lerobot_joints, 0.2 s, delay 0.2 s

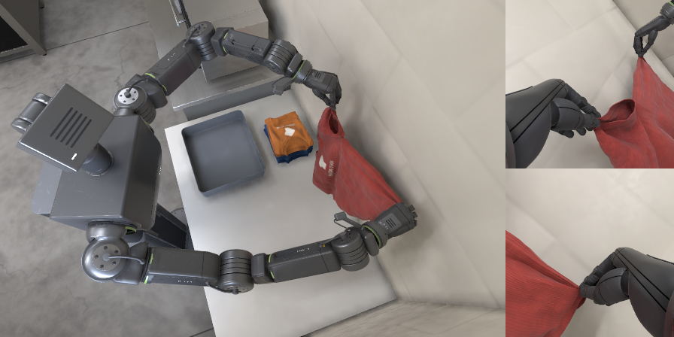R joints 62 6 -14 56 -129 39 150, 792 -91 488, 62 36 -70, 61 35 72, 0, tips 13 37 104, 17 42 105, 3 41 107, -10 38 103, -23 40 92. L joints 87 58 -71 99 70 -40 21, 643 206 532, 46 -23 -86, -76 39 -52, 0, tips 14 -38 105, 19 -45 106, 2 -39 106, -10 -38 102, -23 -40 91. Torso joints 896. Base. Camera 441 -277 1208, -4 40 -92, 100 -1 -5
{"right_j1.pos": 62.5, "right_j2.pos": 5.8, "right_j3.pos": -13.9, "right_j4.pos": 56.0, "right_j5.pos": -129.3, "right_j6.pos": 39.3, "right_j7.pos": 149.7, "right_grip.pos": 0, "right_thumb_x.pos": 12.7, "right_thumb_y.pos": 36.9, "right_thumb_z.pos": 104.2, "right_index_x.pos": 17.0, "right_index_y.pos": 42.0, "right_index_z.pos": 105.4, "right_middle_x.pos": 3.2, "right_middle_y.pos": 41.2, "right_middle_z.pos": 106.9, "right_ring_x.pos": -10.3, "right_ring_y.pos": 38.4, "right_ring_z.pos": 102.6, "right_little_x.pos": -22.7, "right_little_y.pos": 40.0, "right_little_z.pos": 91.9, "left_j1.pos": 86.8, "left_j2.pos": 57.8, "left_j3.pos": -71.3, "left_j4.pos": 98.8, "left_j5.pos": 70.3, "left_j6.pos": -40.2, "left_j7.pos": 20.7, "left_grip.pos": 0, "left_thumb_x.pos": 13.6, "left_thumb_y.pos": -38.3, "left_thumb_z.pos": 105.0, "left_index_x.pos": 19.4, "left_index_y.pos": -45.0, "left_index_z.pos": 106.4, "left_middle_x.pos": 2.1, "left_middle_y.pos": -38.5, "left_middle_z.pos": 105.5, "left_ring_x.pos": -10.3, "left_ring_y.pos": -38.1, "left_ring_z.pos": 102.2, "left_little_x.pos": -23.5, "left_little_y.pos": -39.8, "left_little_z.pos": 91.3, "t1.pos": 896.0, "forward.pos": 0.0, "left.pos": 0.0, "turn_left.pos": 0.0}

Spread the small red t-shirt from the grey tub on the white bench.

{"right_j1.pos": 56.9, "right_j2.pos": 5.6, "right_j3.pos": -14.1, "right_j4.pos": 63.9, "right_j5.pos": -130.2, "right_j6.pos": 39.5, "right_j7.pos": 151.2, "right_grip.pos": 0, "right_thumb_x.pos": 15.0, "right_thumb_y.pos": 59.1, "right_thumb_z.pos": 93.5, "right_index_x.pos": 16.3, "right_index_y.pos": 27.3, "right_index_z.pos": 98.6, "right_middle_x.pos": 3.8, "right_middle_y.pos": 32.0, "right_middle_z.pos": 102.0, "right_ring_x.pos": -10.3, "right_ring_y.pos": 38.8, "right_ring_z.pos": 102.6, "right_little_x.pos": -23.1, "right_little_y.pos": 40.2, "right_little_z.pos": 91.8, "left_j1.pos": 82.5, "left_j2.pos": 65.3, "left_j3.pos": -70.3, "left_j4.pos": 105.0, "left_j5.pos": 74.3, "left_j6.pos": -32.7, "left_j7.pos": 16.1, "left_grip.pos": 0, "left_thumb_x.pos": 15.9, "left_thumb_y.pos": -63.6, "left_thumb_z.pos": 93.1, "left_index_x.pos": 16.5, "left_index_y.pos": -27.7, "left_index_z.pos": 98.6, "left_middle_x.pos": 3.8, "left_middle_y.pos": -31.8, "left_middle_z.pos": 101.6, "left_ring_x.pos": -10.3, "left_ring_y.pos": -37.6, "left_ring_z.pos": 102.2, "left_little_x.pos": -23.4, "left_little_y.pos": -40.6, "left_little_z.pos": 91.3, "t1.pos": 896.0, "forward.pos": 0.0, "left.pos": -0.1, "turn_left.pos": 0.0}
